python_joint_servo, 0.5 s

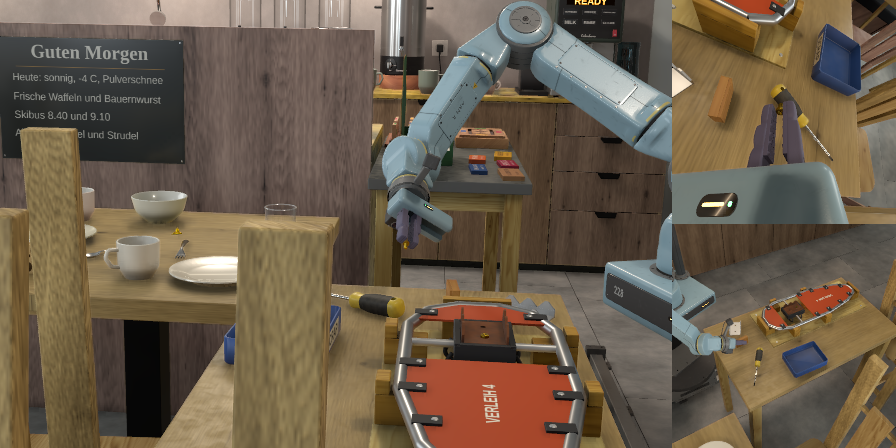R joints 50 54 46 107 37 43 4, 595 0 102, 31 83 -46, 86 -4 52, 9. Torso joints 485. Base. Camera 1077 1417 445, -25 -95 -21, -97 25 2
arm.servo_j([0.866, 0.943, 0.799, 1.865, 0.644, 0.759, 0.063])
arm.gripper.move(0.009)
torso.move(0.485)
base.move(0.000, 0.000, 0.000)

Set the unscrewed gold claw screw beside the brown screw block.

arm.servo_j([0.904, 1.159, 0.660, 1.742, 0.671, 1.053, 0.304])
arm.gripper.move(0.000)
